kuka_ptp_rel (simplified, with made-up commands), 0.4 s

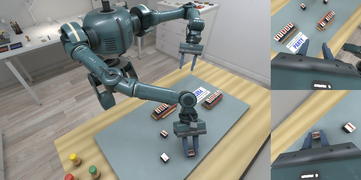R joints 76 -3 -81 36 -144 73 78, 704 -86 843, 53 -32 -78, -52 -85 0, 26. L joints 98 70 -93 121 -79 57 -11, 438 192 972, 29 -50 -82, -86 -50 0, 45. Torso joints 340. Base. Camera 774 -378 1406, -60 42 -69, 61 79 -6

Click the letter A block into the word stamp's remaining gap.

R: PTP_REL {A1 1.30, A2 1.56, A3 0.40, A4 3.43, A5 0.68, A6 2.22, A7 -0.27}
R: GRIP(0.0)
